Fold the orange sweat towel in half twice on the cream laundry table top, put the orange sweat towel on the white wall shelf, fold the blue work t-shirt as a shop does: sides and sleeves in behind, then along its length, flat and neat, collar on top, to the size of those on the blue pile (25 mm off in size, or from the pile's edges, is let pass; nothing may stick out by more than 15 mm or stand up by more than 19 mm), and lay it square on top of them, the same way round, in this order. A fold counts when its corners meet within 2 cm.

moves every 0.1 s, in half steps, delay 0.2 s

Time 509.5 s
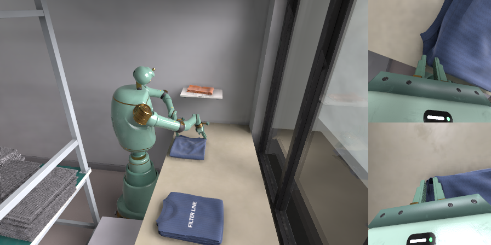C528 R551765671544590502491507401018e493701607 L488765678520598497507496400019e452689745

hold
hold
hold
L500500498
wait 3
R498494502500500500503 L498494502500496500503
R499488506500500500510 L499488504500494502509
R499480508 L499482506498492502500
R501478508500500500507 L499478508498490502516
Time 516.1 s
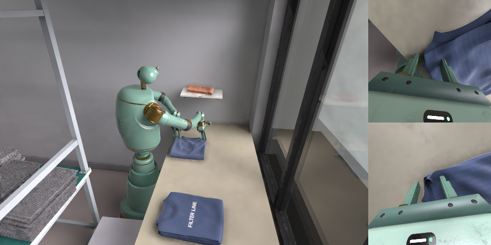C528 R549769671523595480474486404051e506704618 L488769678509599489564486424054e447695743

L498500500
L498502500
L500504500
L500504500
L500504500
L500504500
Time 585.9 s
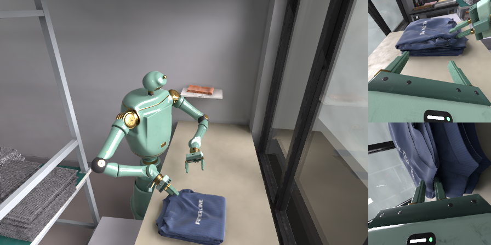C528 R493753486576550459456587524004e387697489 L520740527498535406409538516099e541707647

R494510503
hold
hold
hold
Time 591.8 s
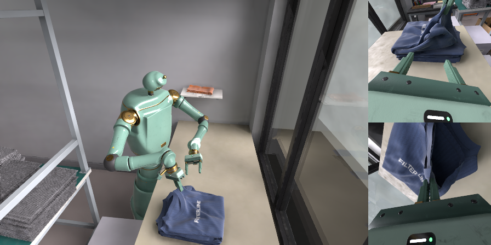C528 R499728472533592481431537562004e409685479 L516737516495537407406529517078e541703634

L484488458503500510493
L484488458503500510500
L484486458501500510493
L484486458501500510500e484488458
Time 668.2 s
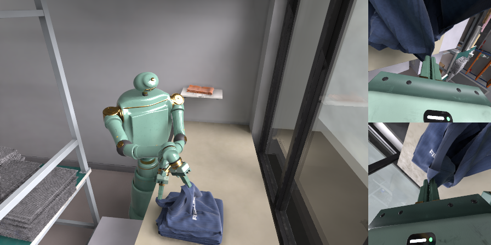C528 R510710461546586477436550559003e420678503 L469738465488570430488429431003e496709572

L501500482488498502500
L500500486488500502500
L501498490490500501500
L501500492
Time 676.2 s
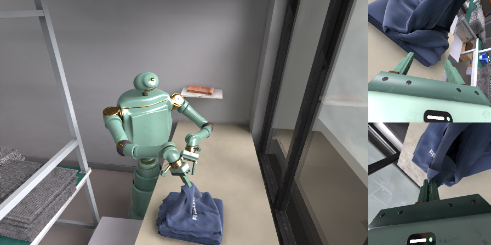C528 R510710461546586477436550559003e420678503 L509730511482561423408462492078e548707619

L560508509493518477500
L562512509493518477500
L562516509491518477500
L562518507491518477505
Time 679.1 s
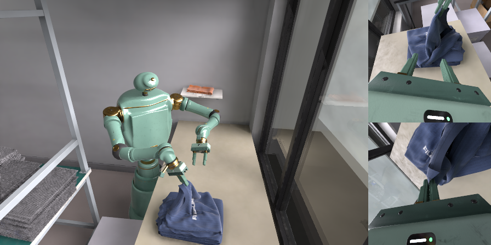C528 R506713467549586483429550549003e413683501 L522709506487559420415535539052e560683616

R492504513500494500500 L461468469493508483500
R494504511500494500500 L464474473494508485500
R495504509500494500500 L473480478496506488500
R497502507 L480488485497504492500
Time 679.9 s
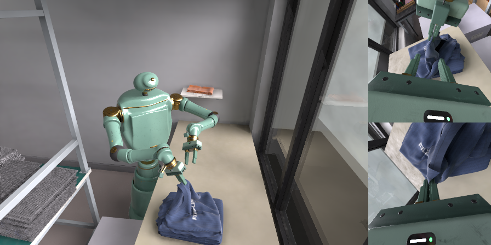C528 R504715470550586487426550544003e410686500 L511701497488556418425550544043e556680603

hold
hold
hold
R500498500504498497500 L498500498502498498500
R500498500505494495500 L497504492504498497503
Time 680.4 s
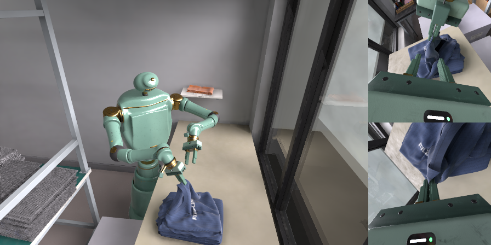C528 R504715470550586487426550544003e410686500 L511701497488556418425550544044e556680603

R498500500509492495500 L494508485506496497500
R498500500515490492500 L491510479507494495500
R500500502517488489500 L490510475511492494500
R500500502518488487500 L490512473513492492504
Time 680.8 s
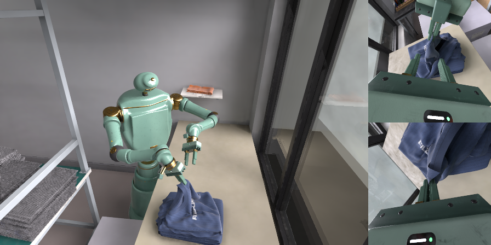C528 R504715470553585494425550544003e410686500 L510703495491559420425550544047e554680598

R500498500520486487500 L490514473511492492500
R500496500520486487500 L490512473511492492500
R500496502519488489500 L490512475511492494500
R498498502515490490500 L491510479509494495500
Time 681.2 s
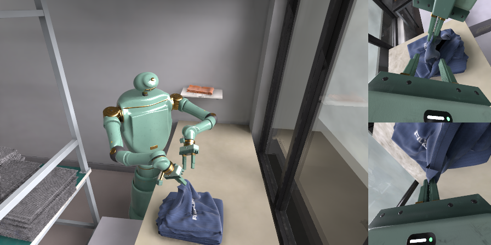C528 R504715470560579512426550544003e411687501 L508706489499566425425550544051e548677589

R498498502511492492500 L494506485507496495500
R498498502507494495500 L495504491503496495503
R500496502504496497500 L497502496502498498500
hold
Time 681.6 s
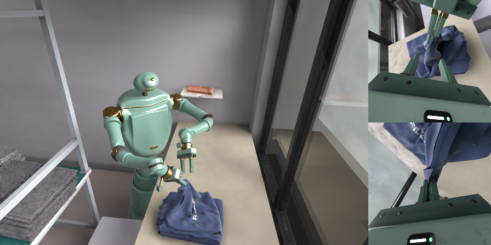C528 R504714470564573525426550544003e413686502 L507708484506571429426550544052e544676583

hold
hold
hold
hold
L500502498
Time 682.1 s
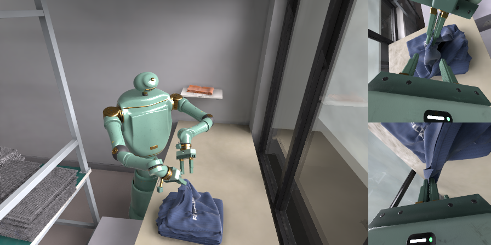C528 R504714471564572525426550544003e413686502 L506708484506571430426550544054e544676583

L499506494
L501510490
L500514486
L500518484
L501520482
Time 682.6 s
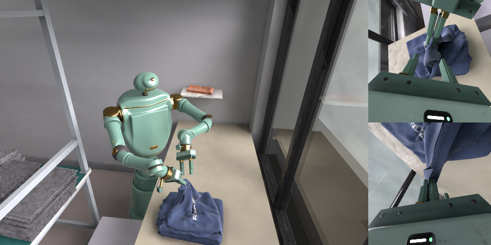C528 R504714471564572525426550544003e413686502 L507710482506571430426550544054e542677581

L501520480
L499520480500500500497
L501520480
L501520482
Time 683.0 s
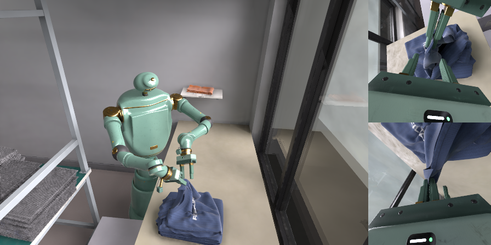C528 R504714471564573525426550544003e413686502 L507715478506571430426550545054e539679579

L499520482
L501520482
L501518482
L502514486
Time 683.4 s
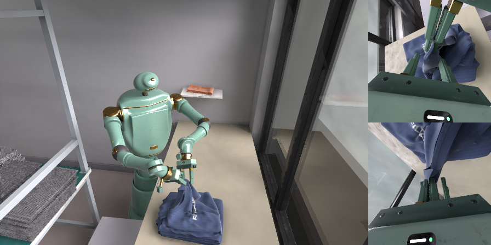C528 R504714471564572525426550544003e413686502 L507719473506571430426550545051e536681576

L499510490
L499508492
hold
hold
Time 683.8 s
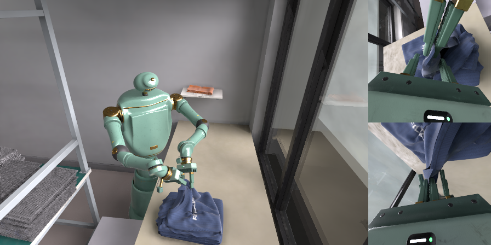C528 R504714471564572525426550544003e413686502 L507723470506571430426550545051e533682575

hold
hold
L500498502500500500460
L500500502500500500460
L500498500498500500460
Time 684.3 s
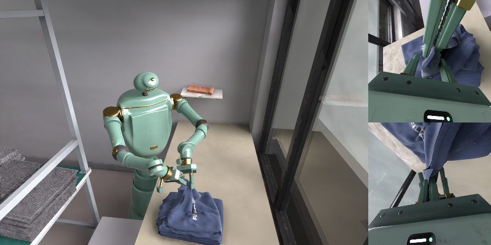C528 R504714471564572525426550544003e413686502 L507723470506571430426550545051e533682575

L500498500498500500491
R500498500 L498500502500500500495
L496500503
hold
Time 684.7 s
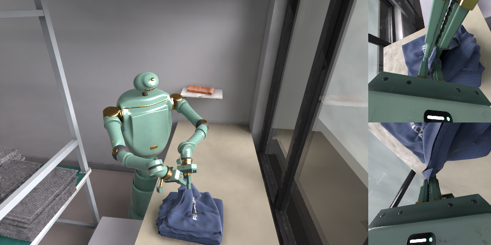C528 R504715471564573526425550544003e413686502 L508723469506571430425550544006e533682575

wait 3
R500498502500500500500
hold
R500498500
hold
hold
R500498500500500498524
hold
hold
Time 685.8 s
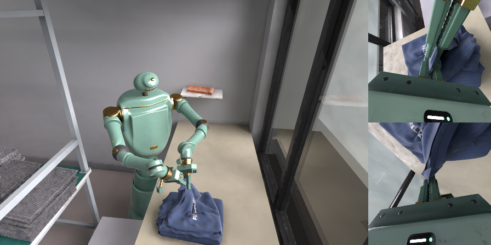C528 R504715471563573526425549544003e414686502 L508723469506571430425550544006e533682575

hold
hold
hold
R500498502
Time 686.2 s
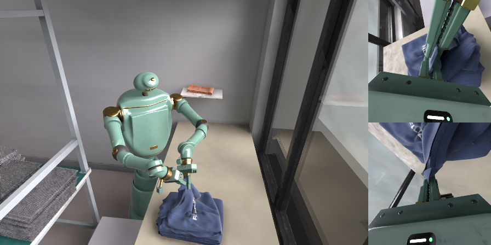C528 R504715471564573526425550544027e414686502 L507723469506571430425550544006e533682575

hold
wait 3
R496488499
R489476496500502500505
R479468493
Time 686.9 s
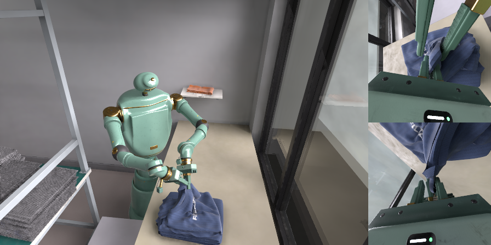C528 R504714471564572526425550544027e413686501 L507723470506571430425550544006e533682575

R470466490498500500505
R461476483494500499500
R454490476488500498500
R447504471483498496500
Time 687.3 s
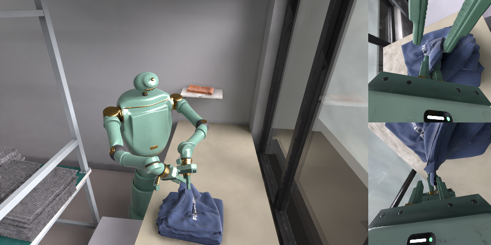C528 R499708468564573525426551544034e408685499 L507723470506571430425550544006e533682575

R445512468481498497504
R444516466481498497500
R446518463479498497500
R450522465481498497500
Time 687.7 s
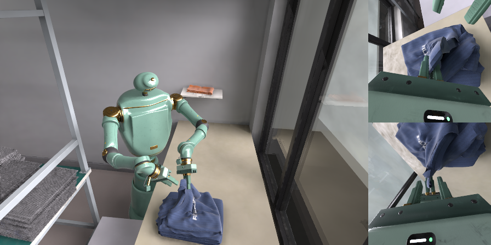C528 R488709462566574516427557536038e397689498 L507723469506571430425550544006e533682575

R457524466483498496503
R459528468483498496500
R461534467483498496500
R463540469485498494500
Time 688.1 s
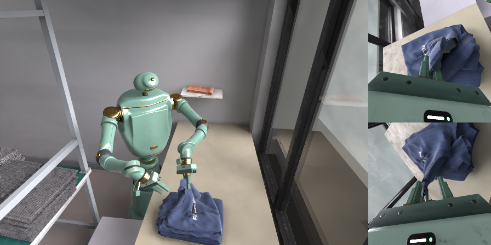C528 R477715454567574507428564527041e388693498 L507723470506571430425550544006e533682575

R465542469485500496500
R469542470485500496500
R476538473487498496503
R483532480492498497500
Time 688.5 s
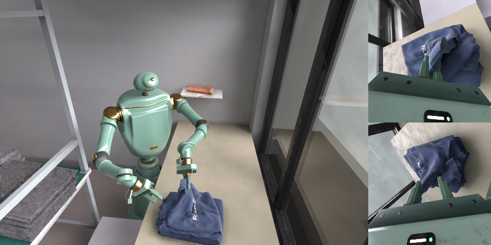C528 R469723447570572499429569518041e384698501 L507723469506571430425550544006e533682575

R490520487494500499500
R495510495
hold
hold
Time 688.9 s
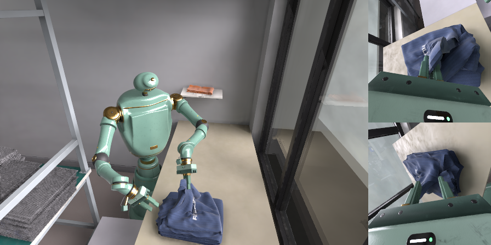C528 R466730443571570496431571513044e383700502 L507723469506571430425550544006e533682575

hold
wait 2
R497502508498498498500
R494504517497496496497
R491510523497496494500
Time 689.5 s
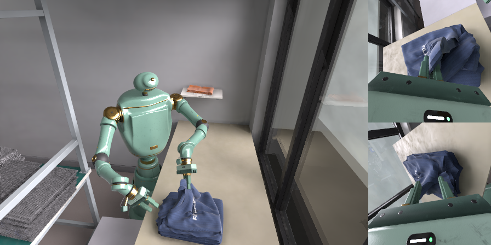C528 R466730443571570496431571513044e382701502 L507723469506571430425550544006e533682575

R492512529497494490497
R493518533496492488500
R493522533496490488497
R496526531496490486500
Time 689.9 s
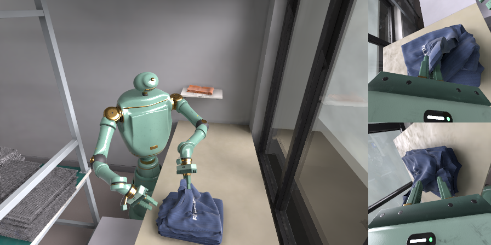C528 R464733449576565497435576508038e377706506 L507723470506571430425550544006e533682575

R498526527496490486497
R501526520496490486500
R502528514496490488500
R505530507498488488500
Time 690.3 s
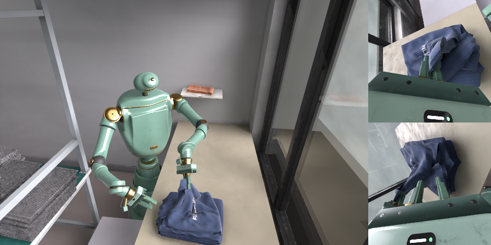C528 R464739455582558501442582501032e374712511 L507723470506571430425550544006e533682575

R509532505500484488497
R511530504500486488500
R513528504501488492500
R510520501501490494500
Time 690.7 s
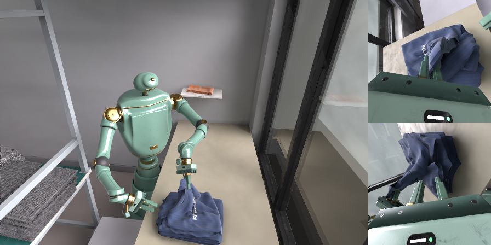C528 R466746456586550510450587495029e380714512 L507723469506571430425550544006e533682575

R508512501499494496500
R504508501500498498500
hold
hold
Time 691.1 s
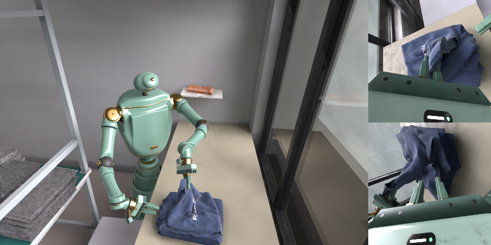C528 R467749456587547514454588493029e385713511 L507723469506571430425550544006e533682575

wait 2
R500502500
R500506500
R502508502500500500497
R504508501
